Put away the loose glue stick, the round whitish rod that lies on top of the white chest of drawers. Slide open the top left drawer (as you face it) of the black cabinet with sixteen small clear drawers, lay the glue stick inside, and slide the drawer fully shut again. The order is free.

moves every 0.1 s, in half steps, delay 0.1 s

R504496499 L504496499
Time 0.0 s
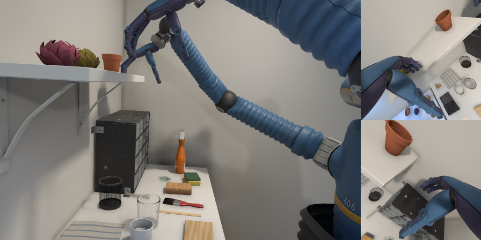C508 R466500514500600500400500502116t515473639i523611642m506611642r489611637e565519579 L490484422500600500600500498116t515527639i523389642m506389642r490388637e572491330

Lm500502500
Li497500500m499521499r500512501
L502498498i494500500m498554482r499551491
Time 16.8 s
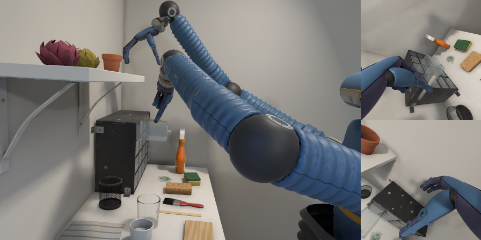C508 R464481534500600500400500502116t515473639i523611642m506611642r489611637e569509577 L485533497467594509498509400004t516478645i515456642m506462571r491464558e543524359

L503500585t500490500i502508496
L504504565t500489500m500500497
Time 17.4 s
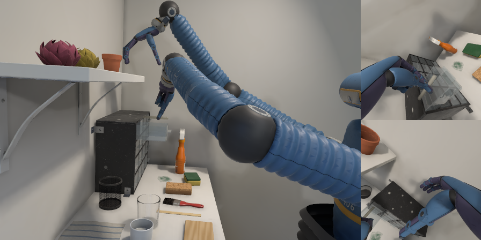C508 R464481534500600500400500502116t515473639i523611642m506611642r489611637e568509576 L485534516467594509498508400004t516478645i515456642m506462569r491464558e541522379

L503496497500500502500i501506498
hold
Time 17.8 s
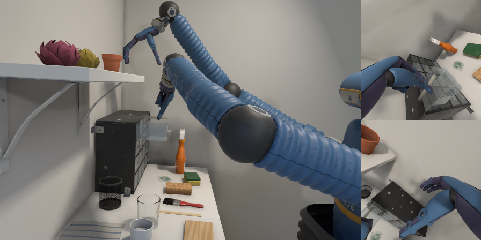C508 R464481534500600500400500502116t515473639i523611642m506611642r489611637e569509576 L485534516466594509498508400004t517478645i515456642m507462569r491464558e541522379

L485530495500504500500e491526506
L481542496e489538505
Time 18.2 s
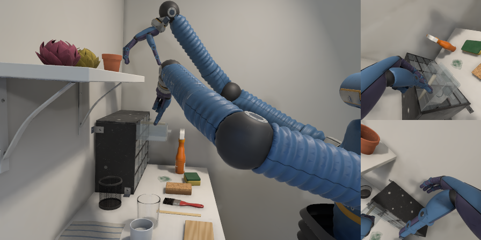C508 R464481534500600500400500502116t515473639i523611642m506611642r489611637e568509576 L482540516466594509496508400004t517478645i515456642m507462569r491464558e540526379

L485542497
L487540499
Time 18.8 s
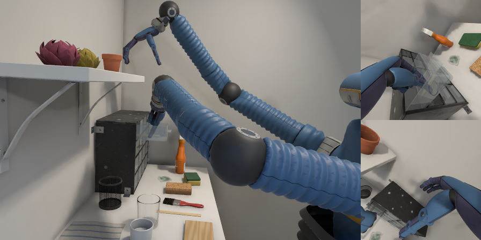C508 R464481534500600500400500502116t515473639i523611642m506611642r489611637e569509576 L477554516467594510495509400004t517478645i515456642m507462569r491464558e538534378

hold
Lt499491500i501508496m500501498
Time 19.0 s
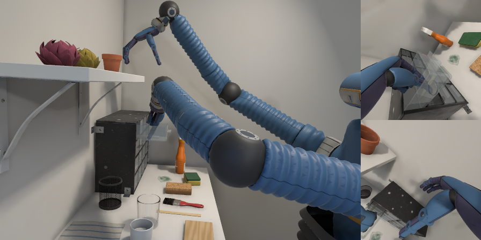C508 R464481534500600500400500502116t515473639i523611642m506611642r489611637e569509576 L477555516466594510495509400004t516478645i515456642m507462569r491464558e537535378

Lt499493500i501507497
L502498498t499492500i501508497
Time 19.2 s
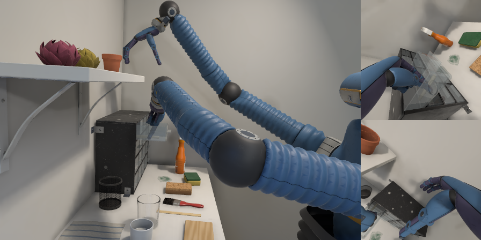C508 R464481534500600500400500502116t515473639i523611642m506611642r489611637e569509576 L477555516466594510495509400004t516477645i515456642m507462569r491464558e537535378

Lt500496500i501504498m500501499
L502500498t500500501i500499500m501500500
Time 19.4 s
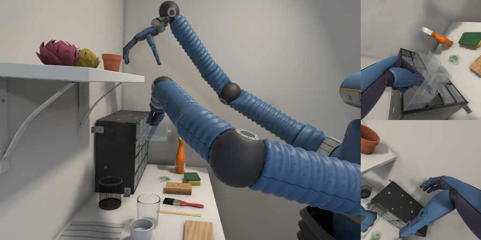C508 R464481534500600500400500502116t515473639i523611642m506611642r489611637e569509576 L477555516466594510495509400004t516478644i515456642m507462569r491464558e537535378

Lt500501500m501500500
Lt500501500i500499500m500500499
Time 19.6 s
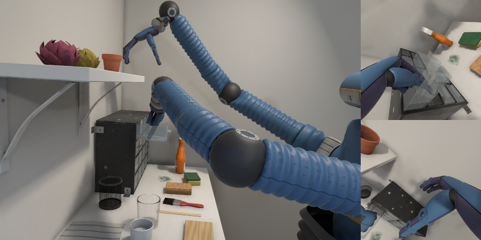C508 R464481534500600500400500502116t515473639i523611642m506611642r489611637e569509576 L477555516466594510495509400005t517478645i515454643m507462569r491464558e537535378

L503498497t500502500m500500499
L503496497i500499500
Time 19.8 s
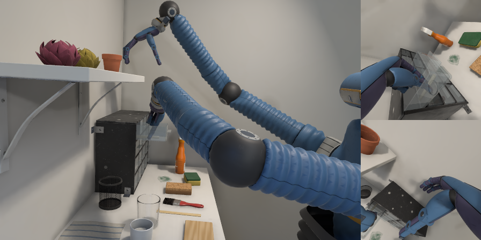C508 R464481534500600500400500502116t515473639i523611642m506611642r489611637e569509576 L477555516466594510495509400005t517478645i515454643m507462569r491464558e537535378

L505488497t500506500i500496500
L510476498t500506500i500495500e502490508
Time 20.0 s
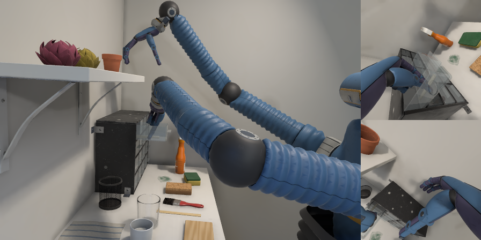C508 R464481534500600500400500502116t515473639i523611642m506611642r489611637e569509576 L477554516466594510495509400006t517479645i515453643m507462569r491464558e537535378

L518456498t499506500i500497500
L526434498t498501500i499496500m500502504r500502505
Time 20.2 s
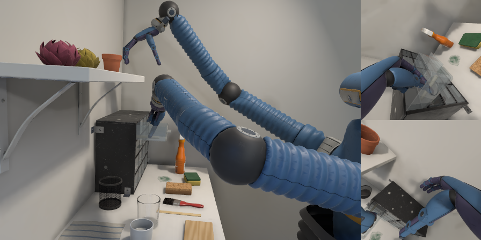C508 R463481534500600500400500502116t515473639i523611642m506611642r489611637e569509576 L478552516466594510495509400012t517483645i515450643m507462569r491464558e538533378

L538430497498500502500t498498500i500494500m500501505r500502506
L551434499497498505500t498497500i500493500m500503509r500502507e513458501
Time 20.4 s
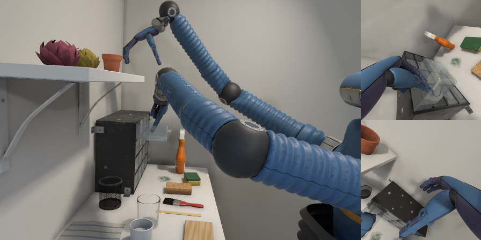C508 R464481534500600500400500502116t515473639i523611642m506611642r489611637e569508577 L481545516466594510495509400013t517484645i515448642m507463570r491466561e538530378

L568450501493498506500t498496500r500501507e516452498
L585474503490496510500t498496500r500502506e516452498
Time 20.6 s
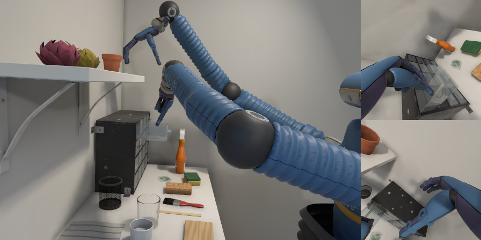C508 R464481534500600500400500502116t515473639i523611642m506611642r489611637e569509577 L486539516464593508496507400014t517483645i515444642m507464574r491467565e540525377

L581502506489496513500t498495500m500502505e513466495
L559526505493498514500r500501502e506482499
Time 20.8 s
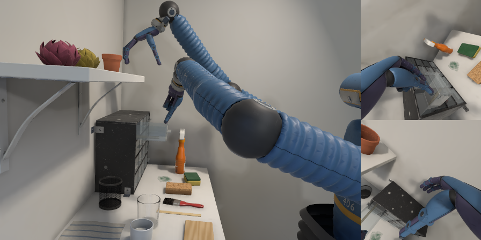C508 R464481534500600500400500502116t515473639i523611642m506611642r489611637e568509576 L495537516460592504497503400013t517482645i515442643m507464575r491468569e542519376

L523540503496498511500t498495500
L490534502498500511500t498495499m500501504
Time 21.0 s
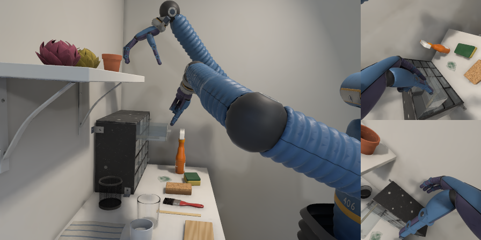C508 R464480534500600500400500502116t515473639i523611642m506611642r489611637e569508576 L500541517455590501498500400012t517480645i515442643m506465576r491469570e543516375

L465520500500500510500m500501504
L451506499501500512500
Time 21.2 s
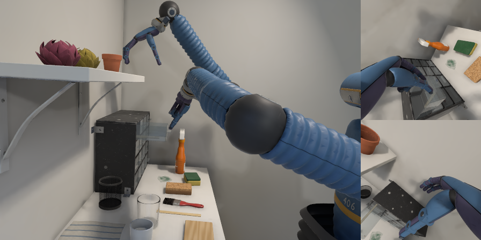C508 R464481534500600500400500502116t515473639i523611642m506611642r489611637e568509576 L497545517452588501498500400010t517478645i515442643m506465577r491469570e543517375

L440500499501500514500m500500502e493514516
L432498499499500515500m500500502e494514518
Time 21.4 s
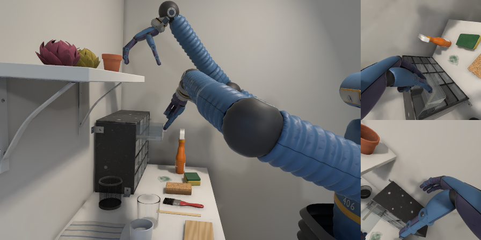C508 R463481534500600500400500502116t515473639i523611642m506611642r489611637e568509576 L491545518448586501498500400007t517476644i515442643m506465578r491469570e542518376

L426498498500500516500e492518520
L424498499500500518500e490524521
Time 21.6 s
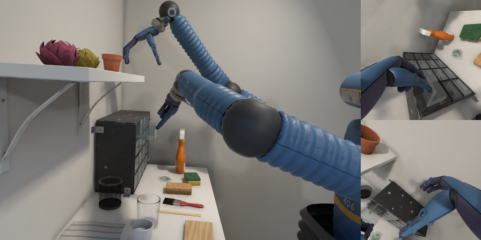C508 R464481534500600500400500502116t515473639i523611642m506611642r489611637e569509576 L483545518444583501498500400007t516475644i515442643m506465578r491469570e542519377

L432500497502500516500e490522521
L444496498501500512500e493516522
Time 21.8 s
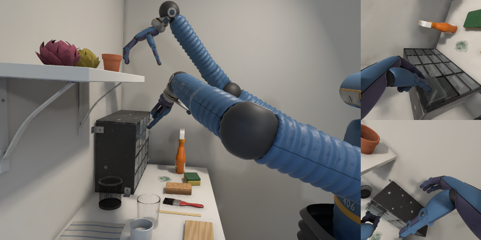C508 R464481534500600500400500502116t515473639i523611642m506611642r489611637e568509576 L474545518439579501498500400007t516475644i515442643m506465578r491469570e541520379

L461496499t499500499m500501502e494518518
L475498498e494516518
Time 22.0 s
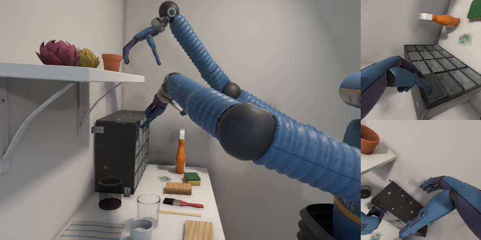C508 R464481534500600500400500502116t515473639i523611642m506611642r489611637e568509576 L468545518436577501498499400007t516475644i515442643m506465578r491469570e541521380

L487496497m500500503
L495498497500500502500m500500503
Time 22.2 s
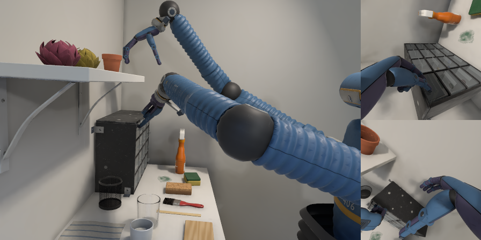C508 R464481534500600500400500502116t515473639i523611642m506611642r489611637e569508576 L467545518436577501498500400005t517474644i516443642m506465579r491469570e541522381

Li499499500
Lt498502499
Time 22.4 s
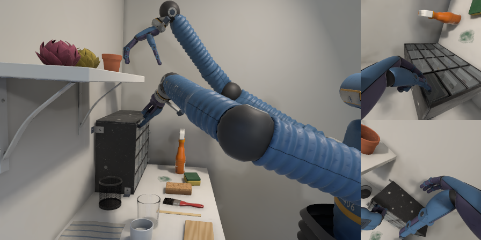C508 R464480534500600500400500502116t515473639i523611642m506611642r489611637e569509576 L467545518436577501497500400004t517473644i516444642m506465580r491469570e541522381

hold
L499496494t497504499i498497501
L513490493t497509499i498492501
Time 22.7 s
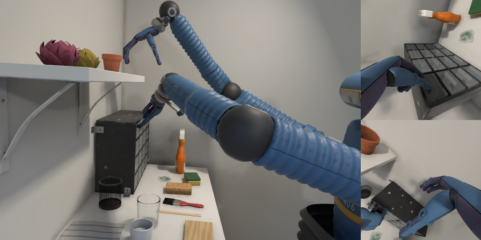C508 R464481534500600500400500502116t515473639i523611642m506611642r489611637e568509576 L467545518436577501497500400004t517473644i516443642m506465581r491469570e541522381

L533484491t497515499i498488501
L557478491t498515498i499487500
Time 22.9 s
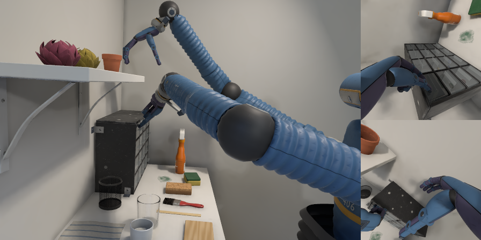C508 R463481534500600500400500502116t515473639i523611642m506611642r489611637e568509576 L468545518436577501498500400009t516476644i515438642m506465581r491469570e541522381

L575474489t499514498i500490500e509478477
L585470487t500510498i501494500e513472475
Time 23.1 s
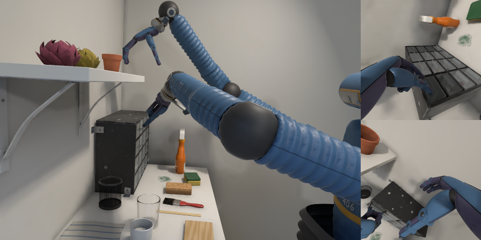C508 R463481534500600500400500502116t515473639i523611642m506611642r489611637e568509576 L474543517436577501498500400019t516482644i514430642m506466581r491469570e541520378

L587468486i501498500e513472477
L577476487e510480481
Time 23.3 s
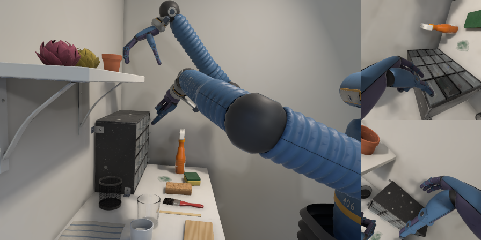C508 R464480534500600500400500502116t515473639i523611642m506611642r489611637e569508577 L483540516435576501498500400025t517486644i515426643m506466582r491469570e543516375

L565476489e509482486
L552482492
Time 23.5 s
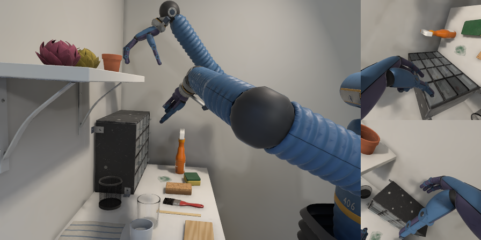C508 R464480534500600500400500502116t515473639i523611642m506611642r489611637e569509577 L491537514435576501498500400025t517486644i515426642m506466582r491469570e545513372

L535486492
L517490494
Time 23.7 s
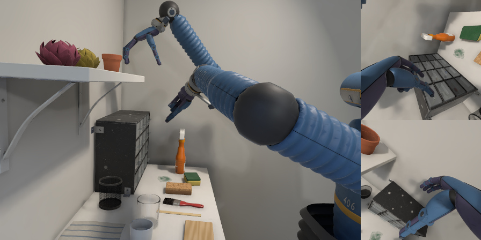C508 R464481534500600500400500502116t515473639i523611642m506611642r489611637e569509577 L495536514435576501498500400025t517486644i515426642m506465582r491469570e546511370

Lt498505499m500500499
L504496499
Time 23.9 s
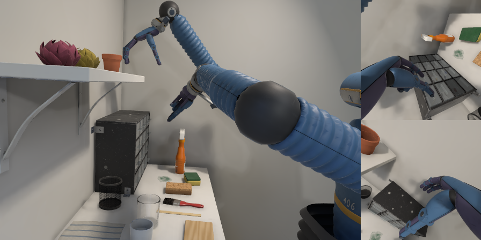C508 R464481534500600500400500502116t515473639i523611642m506611642r489611637e568509576 L497536514436576501498500400026t517487644i515426642m506466582r491469570e546510370

hold
hold
Lt499503500m501500499
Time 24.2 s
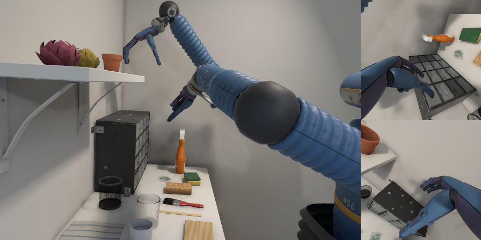C508 R464481534500600500400500502116t515473639i523611642m506611642r489611637e568509576 L497536514436577501498500400028t516489644i515426642m506466581r491469570e546510370

hold
hold
hold
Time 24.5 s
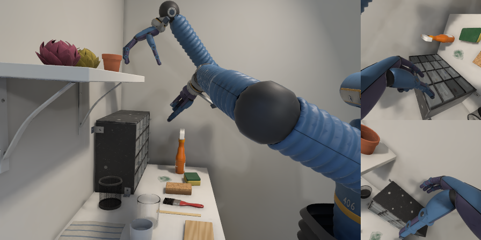C508 R464481534500600500400500502116t515473639i523611642m506611642r489611637e569509576 L497536514436577501498500400029t516490644i515426642m506466581r491469570e546510370

hold
hold
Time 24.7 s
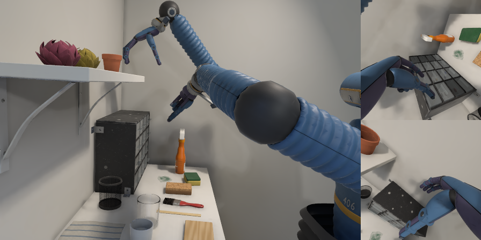C508 R464481534500600500400500502116t515473639i523611642m506611642r489611637e569509576 L497536514436577501498500400030t516491644i515426642m507466581r491469570e546510370

hold
hold
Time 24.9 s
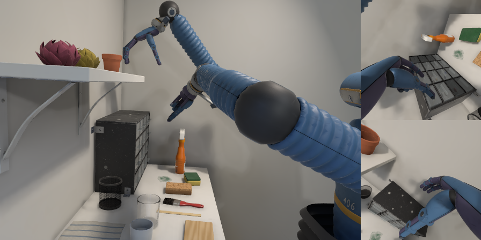C508 R464481534500600500400500502116t515473639i523611642m506611642r489611637e569509576 L497536514436577501498500400030t516491644i515426642m507466581r491469570e546510370

hold
hold
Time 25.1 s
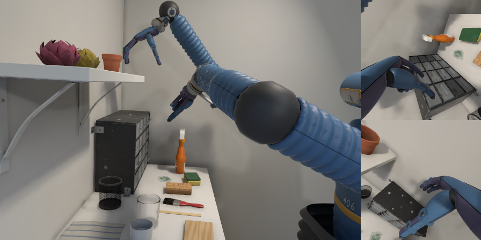C508 R464481534500600500400500502116t515473639i523611642m506611642r489611637e569509576 L497536514436577501498500400030t516491644i515426642m507466581r491469570e546510370

hold
hold
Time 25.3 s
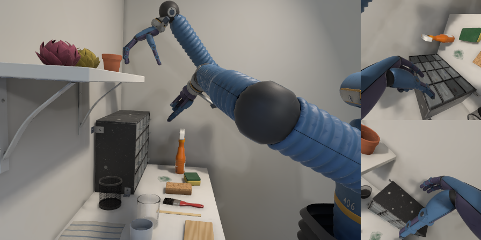C508 R464481534500600500400500502116t515473639i523611642m506611642r489611637e569509576 L497536514436577501498500400030t516491644i515426642m507466581r491469570e546510370

done
